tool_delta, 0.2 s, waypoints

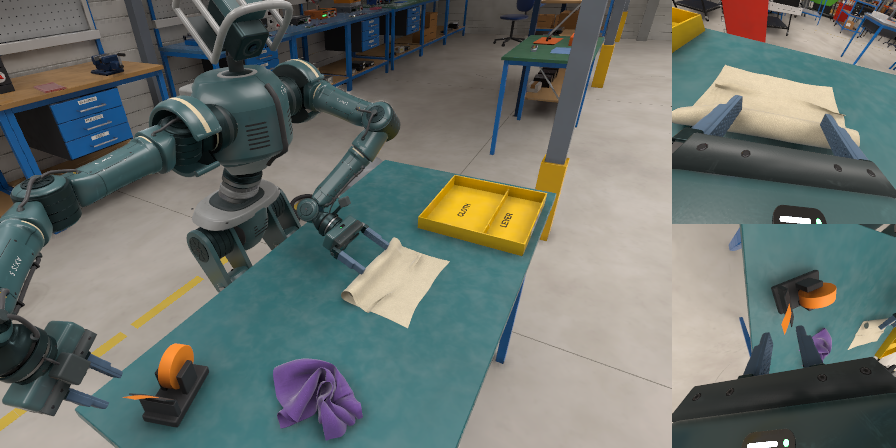R -376 528 404, 28 90 32, 20 -38 90, 34. L 62 641 859, 76 37 -53, -57 0 -82, 110. Base. Camera 693, -3 53 85, 100 5 0

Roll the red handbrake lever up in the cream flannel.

R500500500500500500500 L503499513500500500500 B500500500
